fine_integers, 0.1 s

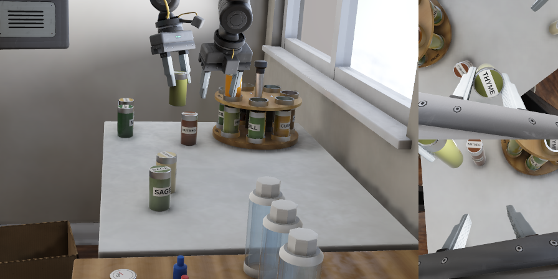R 474 -186 187, 1 37 -93, 100 -2 1, 64. L 423 -47 186, 13 -26 -96, -89 -45 0, 43. Camera -64 -1497 514, 35 89 -30, 93 -36 5
47427,-18609,18723,-20374,-20022,-3919,6391,42283,-4730,18571,25274,-15489,3726,4310

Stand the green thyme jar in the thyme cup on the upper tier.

43455,-22506,17311,-19602,-20819,-3553,6391,46813,-5217,22152,25500,-15189,3883,3494
